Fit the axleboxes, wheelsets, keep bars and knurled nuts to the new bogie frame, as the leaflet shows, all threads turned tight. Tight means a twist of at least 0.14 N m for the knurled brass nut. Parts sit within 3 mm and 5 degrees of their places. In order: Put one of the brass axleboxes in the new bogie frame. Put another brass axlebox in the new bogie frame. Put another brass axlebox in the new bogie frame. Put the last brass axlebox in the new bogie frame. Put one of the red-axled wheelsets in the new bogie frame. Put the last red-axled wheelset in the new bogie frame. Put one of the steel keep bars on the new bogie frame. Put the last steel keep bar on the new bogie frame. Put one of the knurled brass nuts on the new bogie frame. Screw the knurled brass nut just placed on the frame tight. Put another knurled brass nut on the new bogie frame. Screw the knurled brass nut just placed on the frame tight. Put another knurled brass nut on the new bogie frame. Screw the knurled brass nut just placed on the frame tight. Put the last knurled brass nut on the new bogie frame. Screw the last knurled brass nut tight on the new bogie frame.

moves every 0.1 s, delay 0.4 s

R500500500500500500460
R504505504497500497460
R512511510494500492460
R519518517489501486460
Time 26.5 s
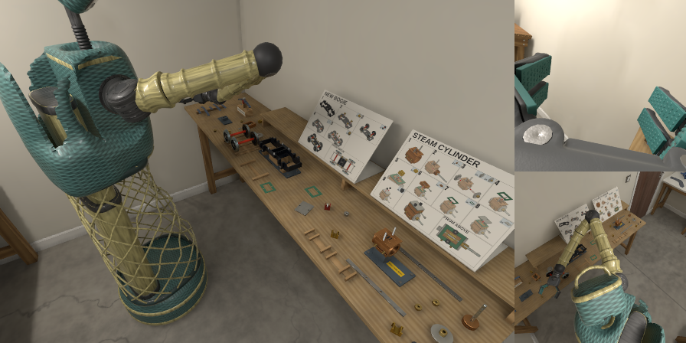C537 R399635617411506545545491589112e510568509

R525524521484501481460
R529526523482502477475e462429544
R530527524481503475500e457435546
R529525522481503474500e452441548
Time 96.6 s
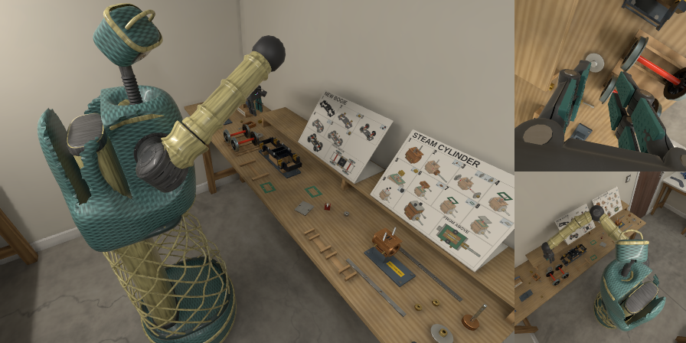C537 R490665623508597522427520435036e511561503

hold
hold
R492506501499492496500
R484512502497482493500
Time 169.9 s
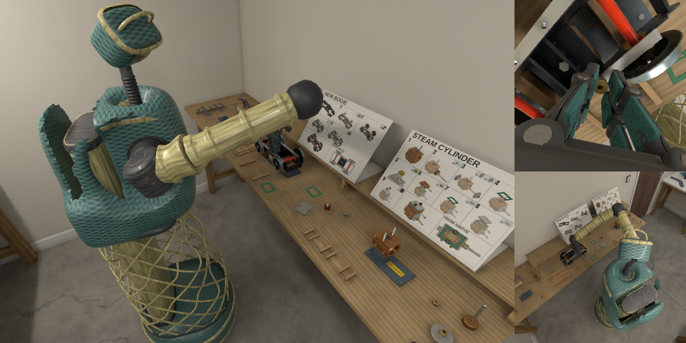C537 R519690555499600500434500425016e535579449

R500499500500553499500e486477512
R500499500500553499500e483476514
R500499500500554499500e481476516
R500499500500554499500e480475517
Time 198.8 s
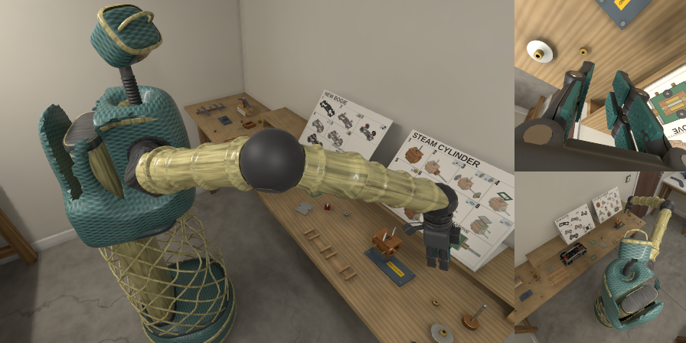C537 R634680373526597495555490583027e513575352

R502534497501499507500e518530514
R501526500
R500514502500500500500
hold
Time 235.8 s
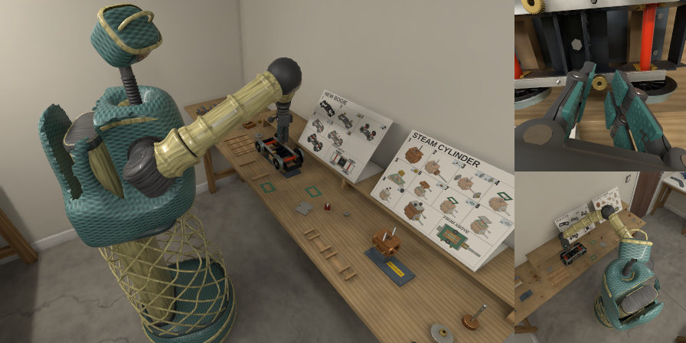C537 R531689579500600500466500594024e526576473

R500500500499449501500e511520492
R500501500500449500500
R499501501500448500500e507516494
R499500500499448500500
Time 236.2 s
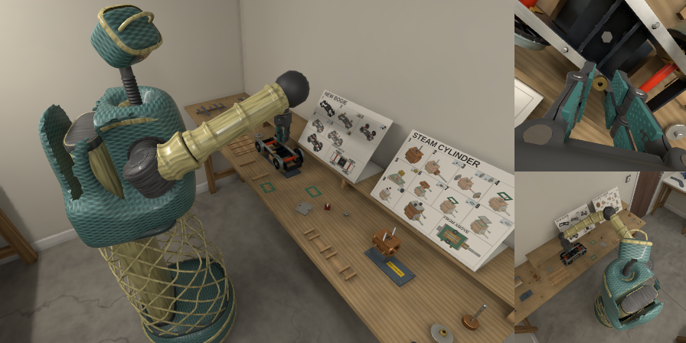C537 R531689579500600500408500540024e531584469

R500500500499449501500e507517495
R500500500499449501500
R500501500500448500500e505513496
R499500500500448500500e505514496
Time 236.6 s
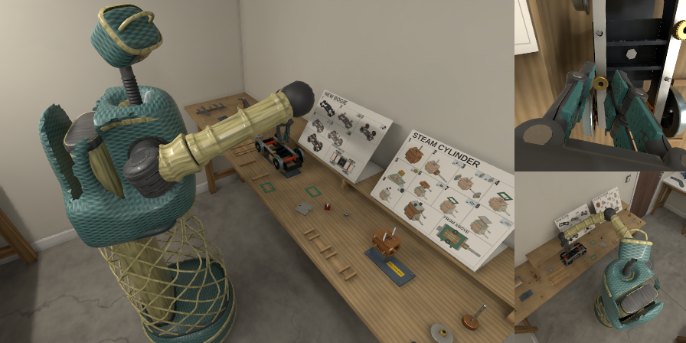C537 R531689579500600500407500462024e535591466

R499500500499449501500e505515495
R500500500499449501500
R500500500500449500500e503510498
R499500500500449500500e504513495
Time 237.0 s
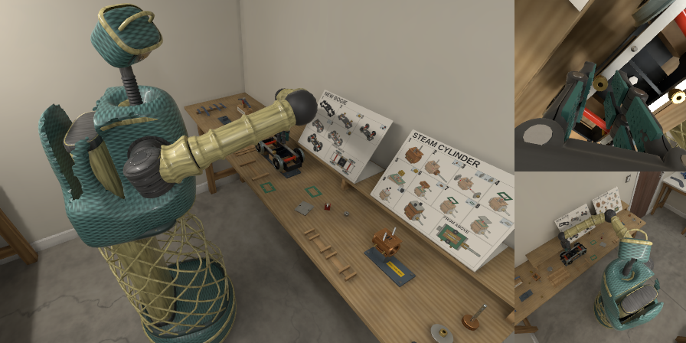C537 R531689579500600500462500408024e537598464

R500500500500450501500
R500500501499451501500e502509499
R500500501499451500500e502510499
R499503500500466500500
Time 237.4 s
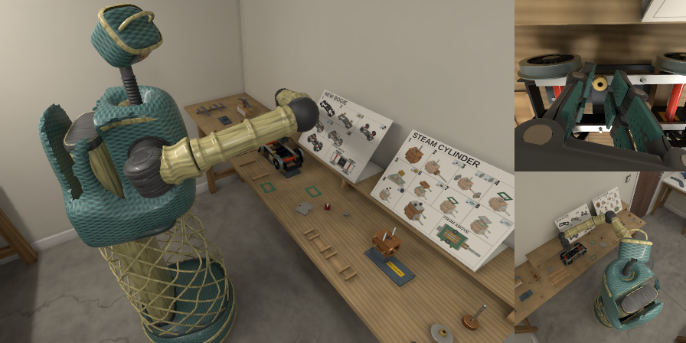C537 R531689579500600500539500408024e539603463

R499506500500486500500
R500505500
hold
hold
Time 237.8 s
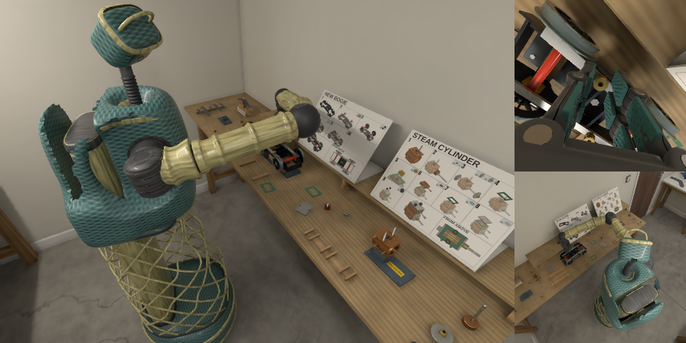C537 R532689579500600500590500457024e540607462

hold
R500500500500500500476
hold
hold
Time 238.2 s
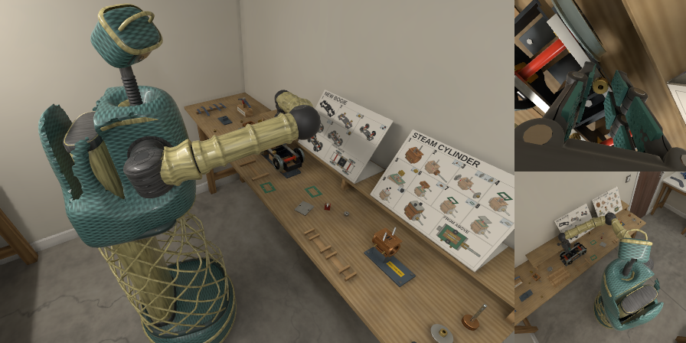C537 R531691579500600500593500462024e540607463

R499500500
R499500501500506500500
R499500501501525500500e500499500
R499500501501542500500
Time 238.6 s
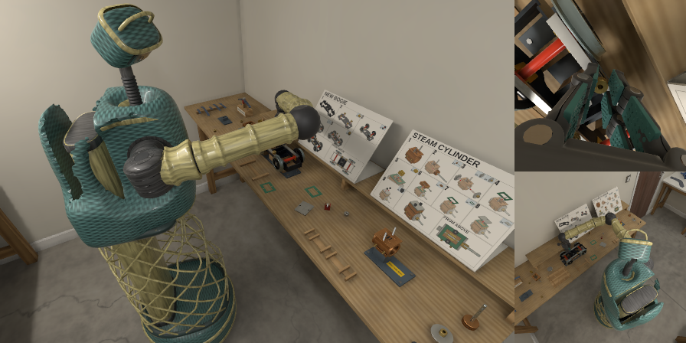C537 R532691579500600500593500462016e540607463

R499500501501549500500e498492502
R499500501500550499500e498493501
R499500501500549499500
R499500501501549499500e497489503
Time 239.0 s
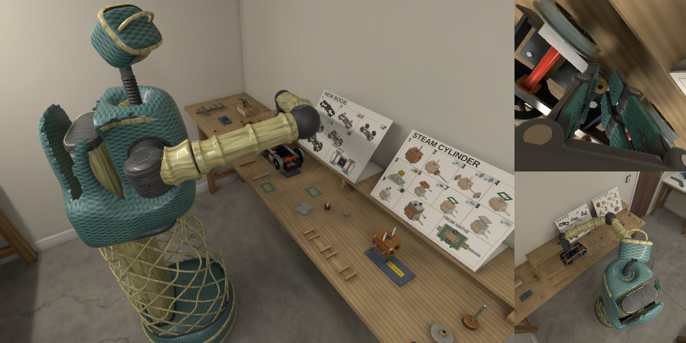C537 R532691579500600500574500433016e539606463

R499500501501550499500
R499500501501551500500e497490503
R499500501501552500500
R499500501501552499500e496488504
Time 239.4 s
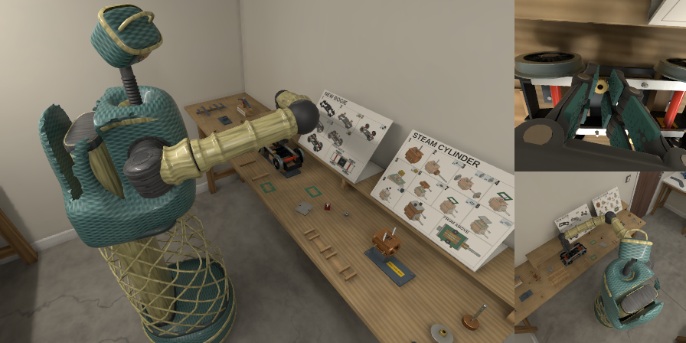C537 R531691579500600500507500400016e538602464

R499500501500552499500
R499500501501552500500e495487505
R499500500501551499500e495488504
R499500500500552499500
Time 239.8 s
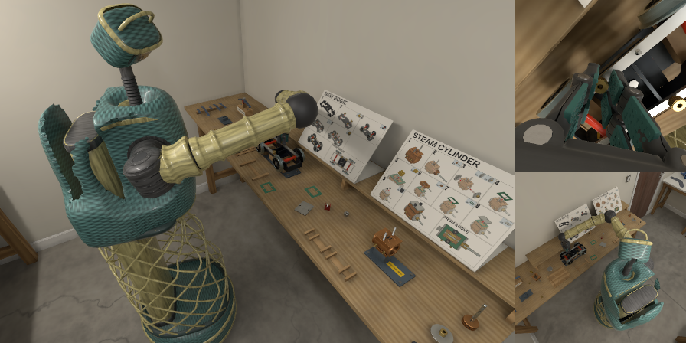C537 R531691579500600500434500425016e537596465

R499500500500552500500e493485506
R499500500501551499500
R499500500501551499500e491482507
R500500500500552500500
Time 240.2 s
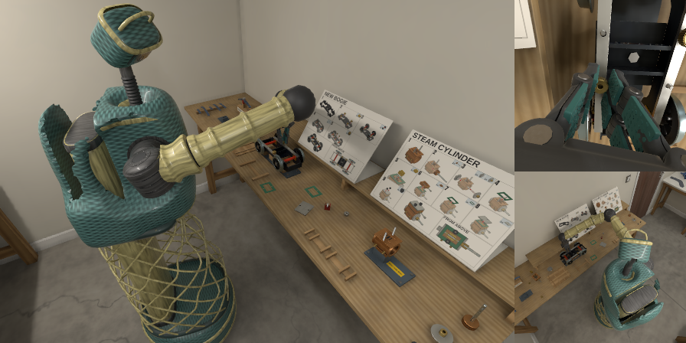C537 R531691579500600500400500495016e534590468

R500499500500552500500e490483509
R500499500500553499500
R500499500500554499500e486480511
R500499500500554499500
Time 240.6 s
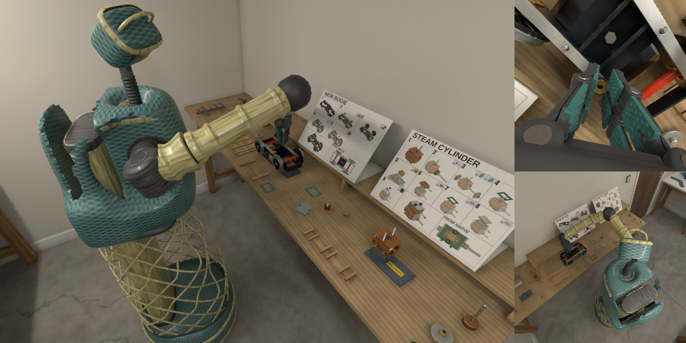C537 R531691579500600500426500568016e530582471

R500499500501551499500e485481512
R500499500500532499500
R500499500500512500500
R500499500500502500500
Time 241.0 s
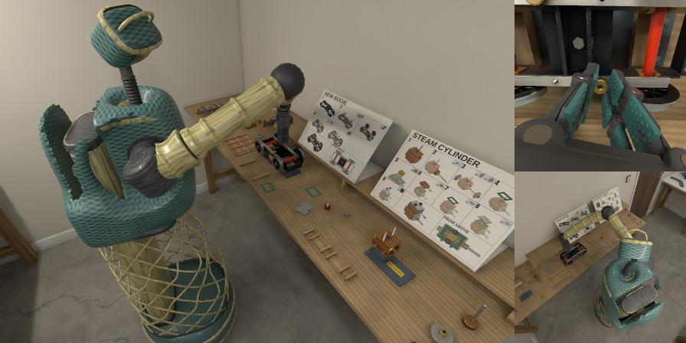C537 R531691579500600500499500600017e524574475

hold
R500499500500503500500
R500498500500520500500
R500498500500538499500e486485511
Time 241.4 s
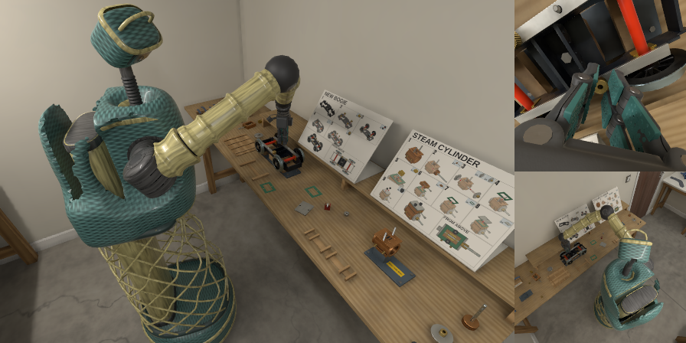C537 R531691579500600500527500596016e522571477

R500498500500546499500
R500498500501545499500e482483514
R500498500500529499500
hold
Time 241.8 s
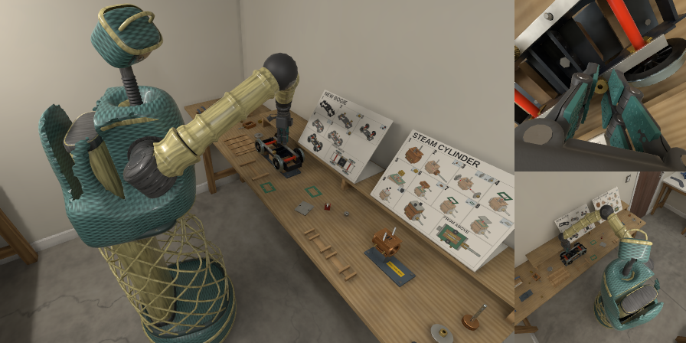C537 R531691579500600500554500584017e519568480

hold
R500499501
R500499501501500500510
R500499501501500500507
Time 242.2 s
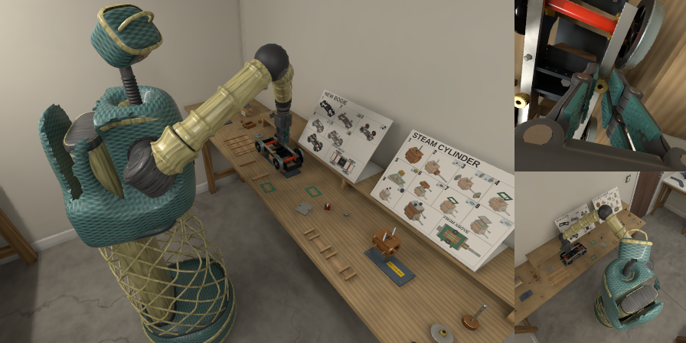C537 R531691579500600500584500554016e514564484

hold
R499500500
hold
R500500499
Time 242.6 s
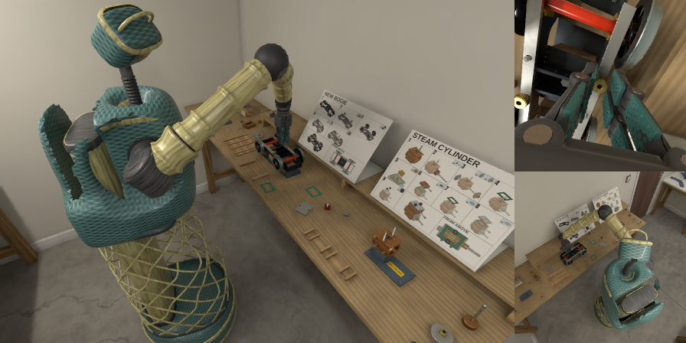C537 R531691580500600500584500554025e514563483

hold
hold
hold
R500490500
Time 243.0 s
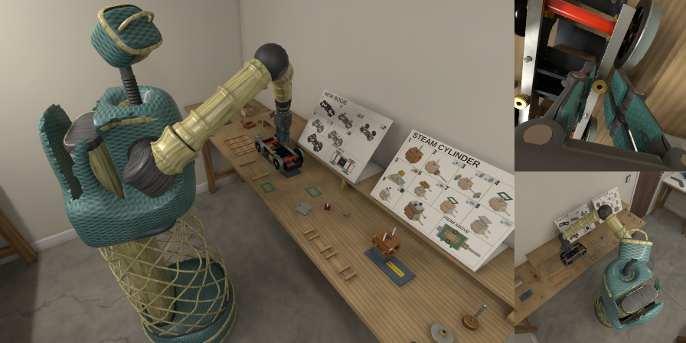C537 R531691580500600500584500554023e514563483

R500480500
R500472500e495485491
R499468500502500498500e494482488
R500466501506500495500e490474483
R500465501510500493500e485468480
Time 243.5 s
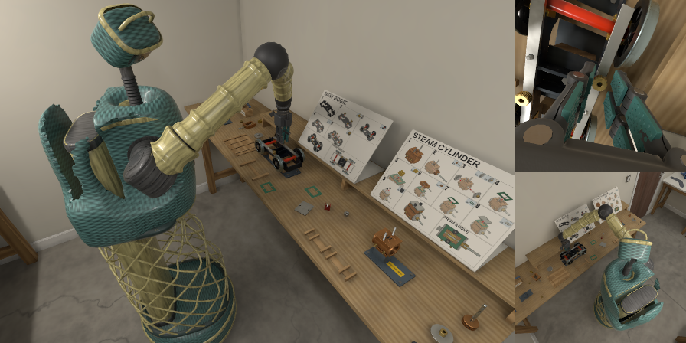C537 R531687579500600500584500554023e513561482

R499468501511500492500e484469482
R499474501510500493500
R501485500
R501496500501500499500
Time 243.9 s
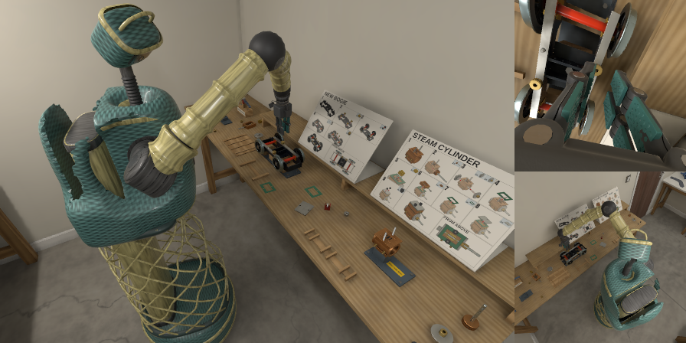C537 R531672580507599509584489553023e508550475

hold
hold
hold
B500500505
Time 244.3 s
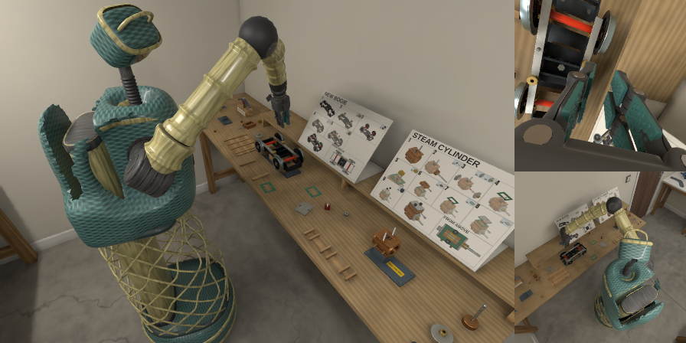C537 R531665580513597518583479552023e504543471

B500500515
B500500526
R498500503500500500500 B500500536
B500500545
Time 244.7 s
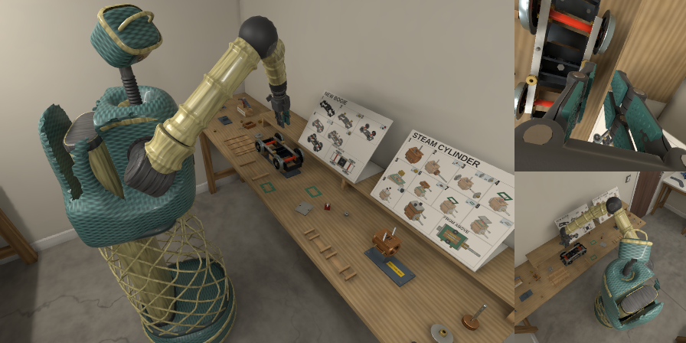C537 R531665580513597518583479552023e504543472

B500500554
B500500561
R499500501 B500500567
B500500572
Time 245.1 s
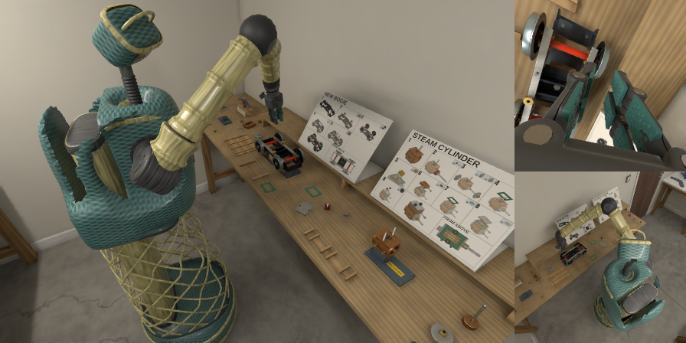C537 R518665596511597520577479561023e503543485

B500500575
B500500577
B500500578
B500500576
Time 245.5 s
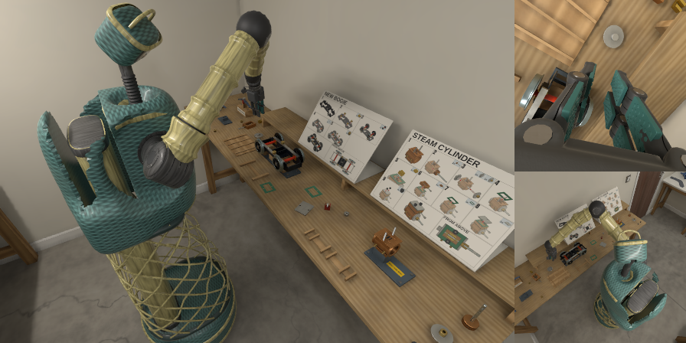C537 R490665620507597521563479575023e498543508

B500500574
B500500570
B500500564
B500500556
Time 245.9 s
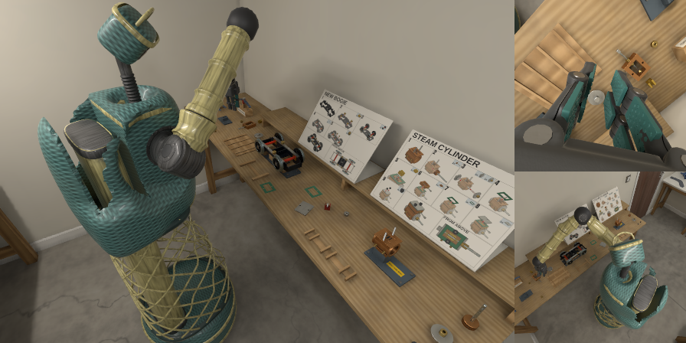C537 R452665641502597522543479588023e486543534

B500500548
B500500540
R501500500 B499500530
B499500520
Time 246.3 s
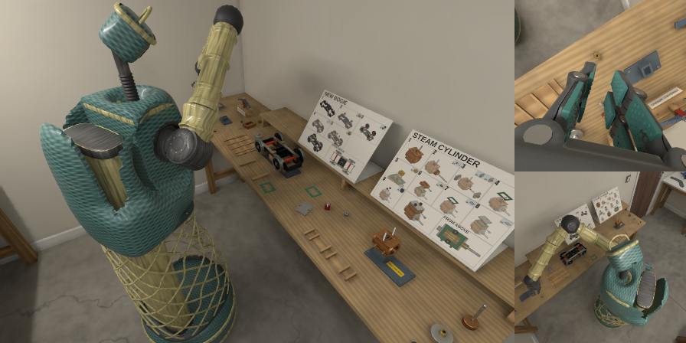C537 R417665651497598522525479595023e472543553

R502499499
hold
hold
hold
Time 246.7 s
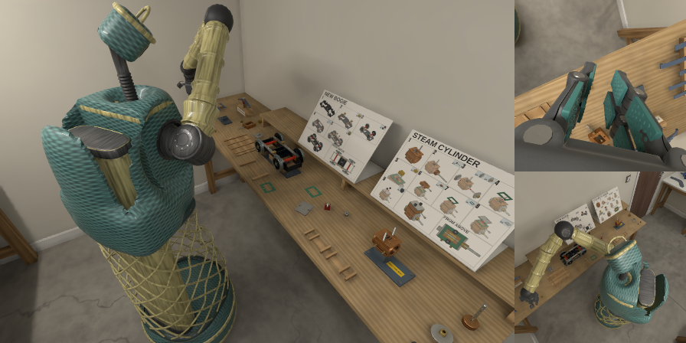C537 R400665653495597522516479597023e463543561

hold
R507506502499495499504
R515514505498488497500
R522520507497482496500
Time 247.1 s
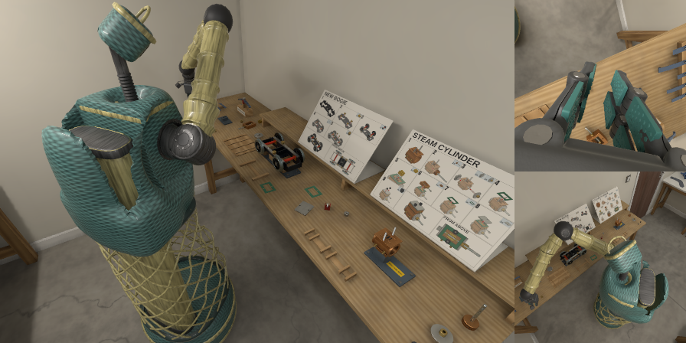C537 R400665653495597522516479597023e464543561

R524523509496477495500e528529514
R524524508496474494500e528533515
R523524507496473494500e525532514
R521524506495473495500e522532513
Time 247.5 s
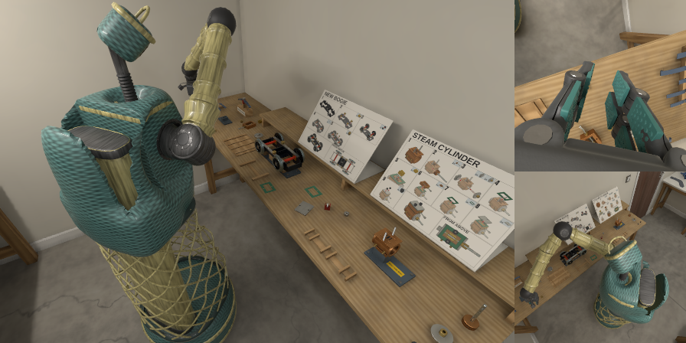C537 R406670655495598519499481598027e470548564

R519526506495473496500e519533513
R516530506495473497500e515534513
R514532504495474497500e511534513
R510533503496475497500e508533512
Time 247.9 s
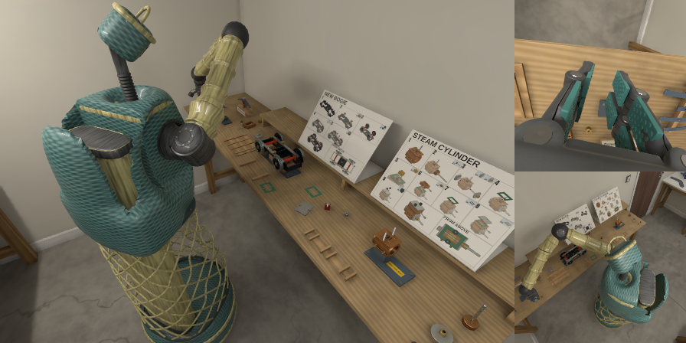C537 R416681658497599511458489590027e481563570

R506533502496477498500e504531512
R503528501497485499500e501523509
R501521500499493499500e500516506
R500511499500497499500e500508503
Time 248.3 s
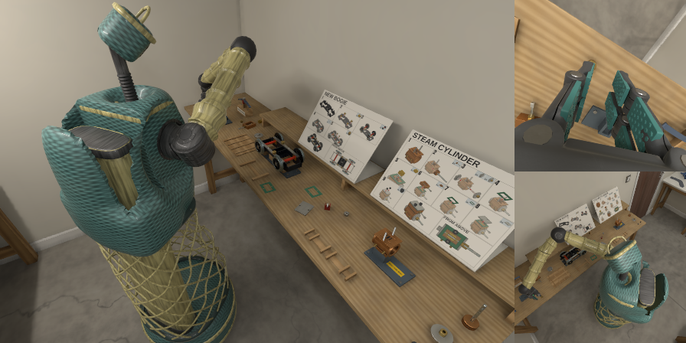C537 R422695660499600503425497566027e487578576

R500503499500499500500e500502501
hold
R499499500
hold
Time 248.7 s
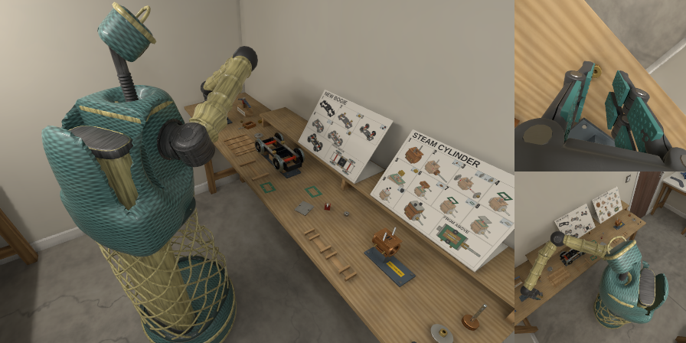C537 R423705661500600500416500554027e487586579

R499500500
R501504499
R503510497
R503515496
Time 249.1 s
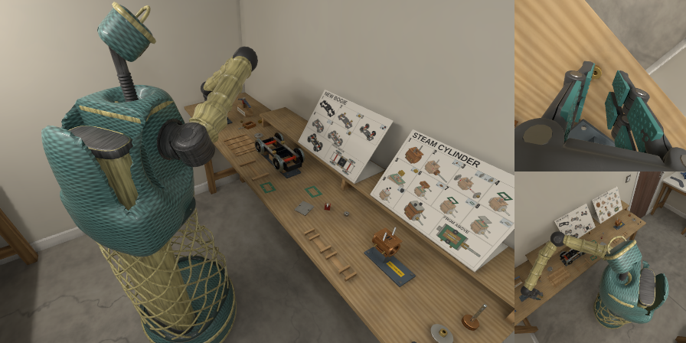C537 R423704661500600500416500554027e487586579

R503516496
R502514497
R501511499e501508502
R500507500e501506501
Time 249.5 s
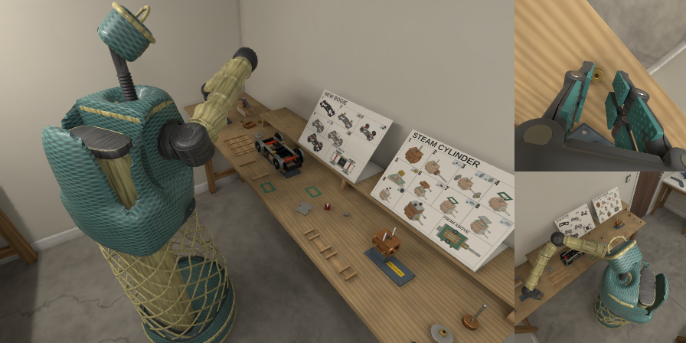C537 R424708660500600500416500554027e487588580

Re500502501
hold
hold
hold
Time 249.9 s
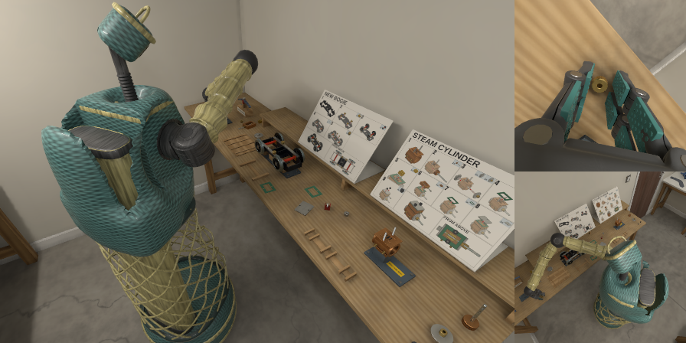C537 R424713659500600500416500554027e487591580

R500500500500500500473
hold
hold
hold
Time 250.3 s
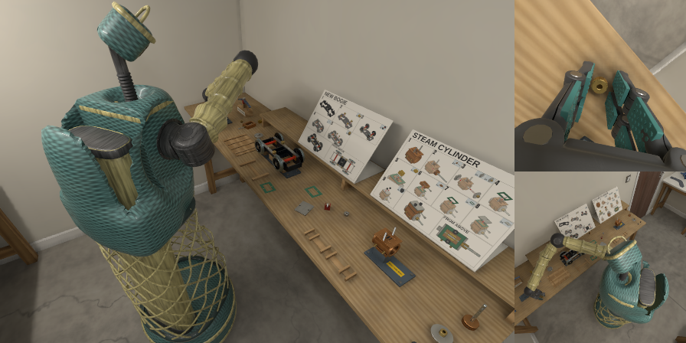C537 R424713659500600500416500554027e487591580

hold
hold
R499488500
R500475499501498500500
R502462498504490500500e511477487
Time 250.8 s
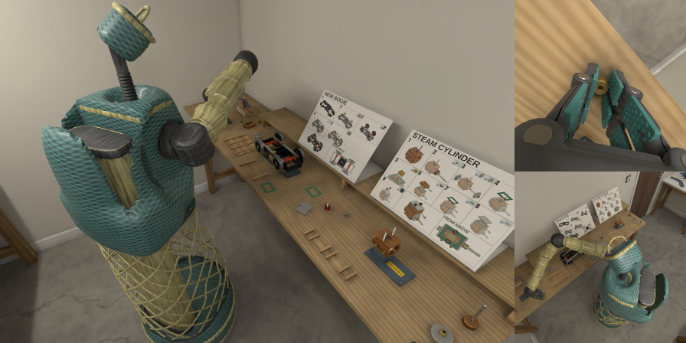C537 R424714659500600500416500554016e487591580

R504456495507481500500e519473481
R508455492511476499500e523466475
R513460487515474497500e526463469
R517465481516474495500e527463465
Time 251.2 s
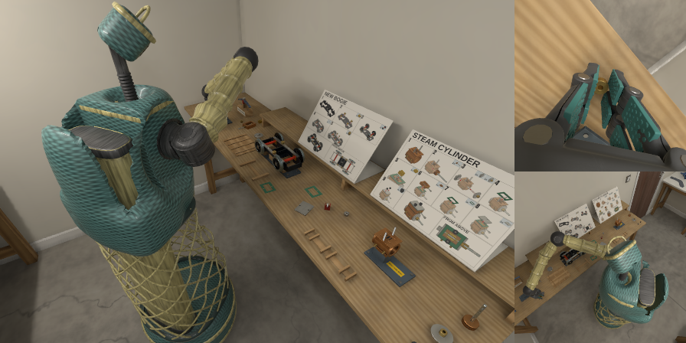C537 R425704659500600503413499548016e490584577

R521471477514474494500
R526477474510473492500
R529483471506472489500e527479466
R529489469502472488500e528486468
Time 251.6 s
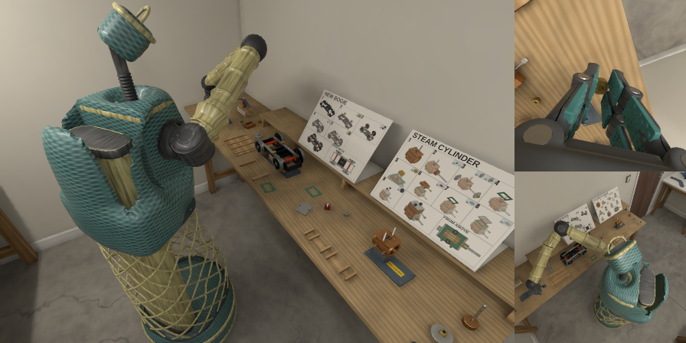C537 R430686653499597524401497511016e501568564

R530493468499471488500e526490470
R529496469498471487500e524493472
R528498469497472487500e522495473
R528499470497472487500e521495473
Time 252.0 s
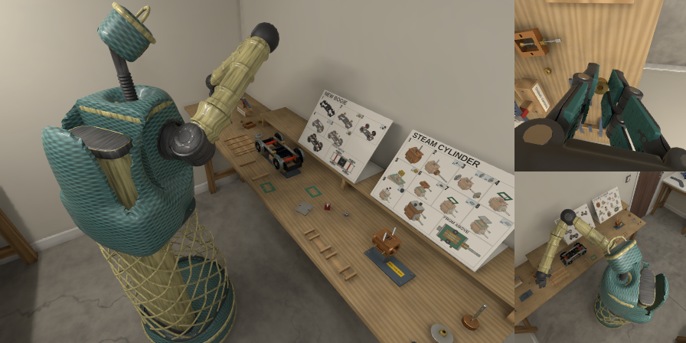C537 R442678641500593536406512469016e513558549

R528500470497472487500e520495473
R528500470497471487500e519496472
R528500470496471488500e519496471
R528500470496472488500e518496470
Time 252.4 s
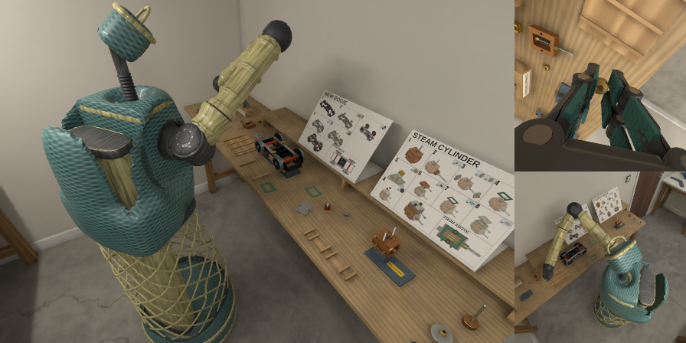C537 R455676627502594535433527431016e524555536

R529500470496472488500e517496469
R528500469496471488500e516497468
R528499469496471488500e515497467
R529500468495471487500e515498466
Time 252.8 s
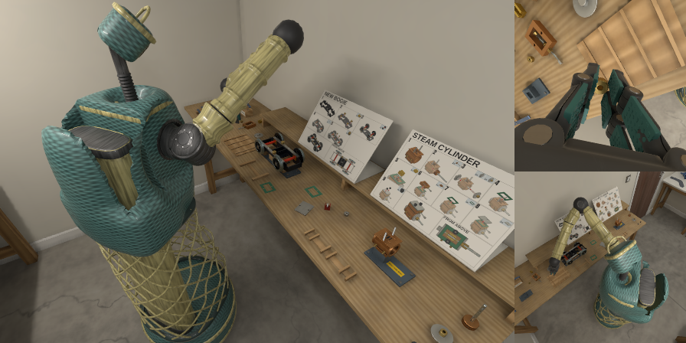C537 R468677614505594533475533409016e532553523

R529500468494471488500e514499465
R529500468492472490500e514500465
R530500467490473492500e514503464
R529500468487473495500e515507465
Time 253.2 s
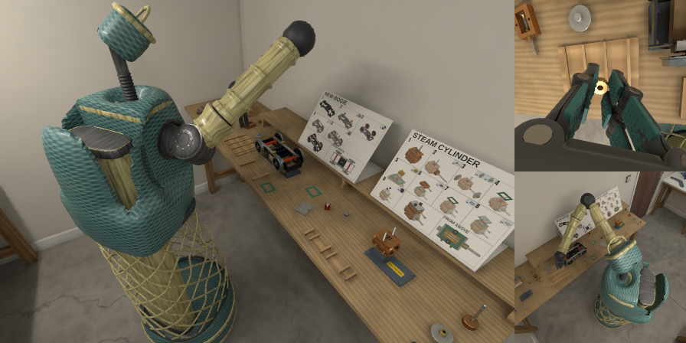C537 R481677600508595531524529407016e540552507

R529500467484474497500e516511467
R530500466484474500500e518517466
R531502466484473503500e519522465
R527511470487475503500e518524473
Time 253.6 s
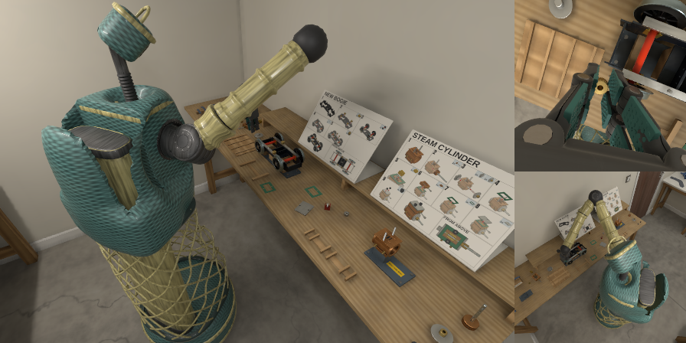C537 R495677585508597522564512424016e548554491

R520522477492480502500
R511526488496488501500
R503524497
R500515500
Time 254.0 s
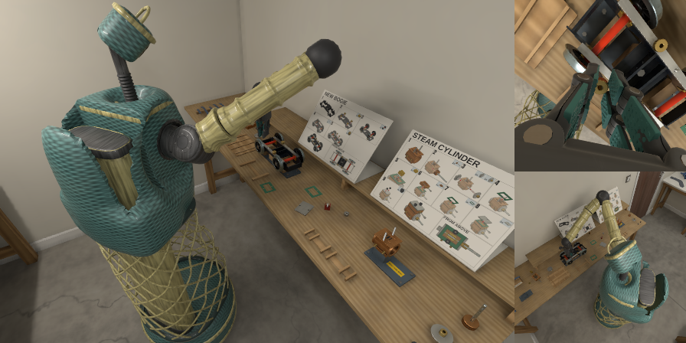C537 R508679571501600503589501454016e556564476

hold
R499499500500500500500
hold
R500500500
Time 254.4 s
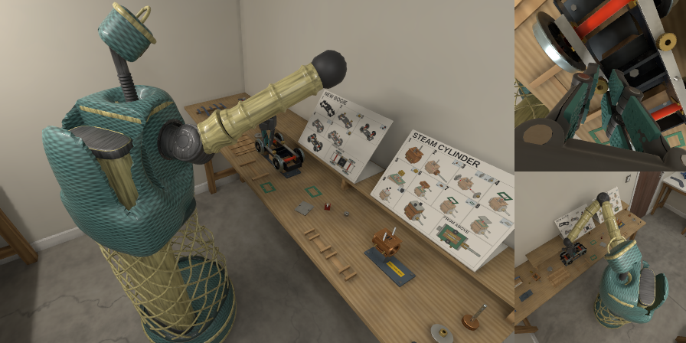C537 R511689568500600500593500464016e559569477

R499502500
R499503499
R499503499
R499503500
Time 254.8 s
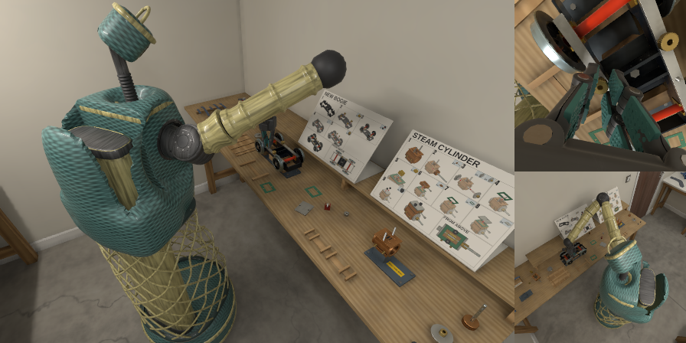C537 R511689568500600500593500464016e559569477

R499502500
R499502500500502500500
R500502499500520500500e500500501
R499501500500540499500
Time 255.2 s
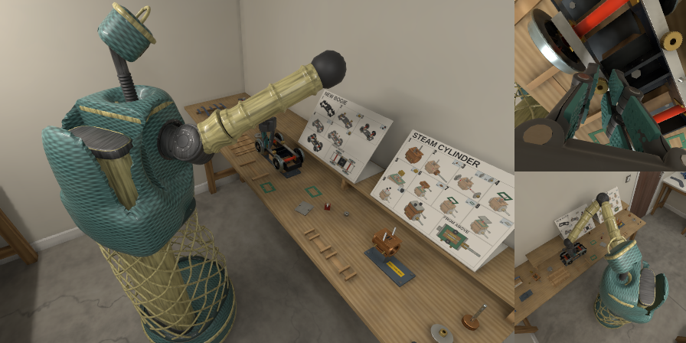C537 R511690568500600500593500464016e559569478

R498500500500550499500e494490506
R498500500501552499500
R499500499501552500500e493488504
R498500500500552500500
